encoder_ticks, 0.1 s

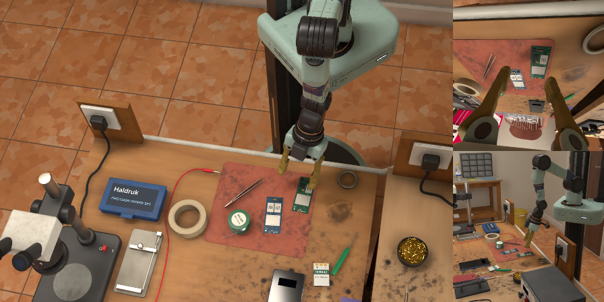R joints 44 50 140 16 -29 3, 220 -195 69, 13 -31 -94, 88 47 -3, 64. Torso joints 742. Camera 825 -605 1403, -48 20 -85, 53 84 -10
2549,2620,3637,2228,1721,2078,64,742

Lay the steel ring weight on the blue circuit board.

2447,2623,3670,2185,1699,2116,64,742
